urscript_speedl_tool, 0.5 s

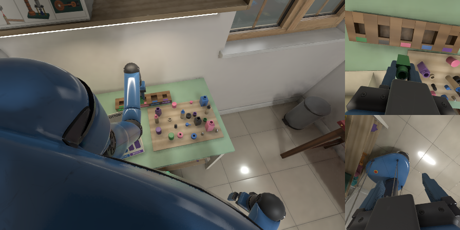R 304 760 -12, 0 100 0, 82 0 -57, 94. L -205 747 570, 1 100 -1, 99 -1 13, 30. Base. Head 30 59. Camera 891, 0 86 51, 100 0 0

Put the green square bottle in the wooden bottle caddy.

speedl(in_tool([0.000, 0.000, 0.000, 0.00, 0.00, 0.00]), a=5) # right
rq_move(0) # right
speedl(in_tool([0.080, -0.217, 0.044, 0.00, 0.00, -0.10]), a=5) # left
rq_move(197) # left
set_base([0.000, 0.000, 0.000])
set_head([0.00, 0.00])
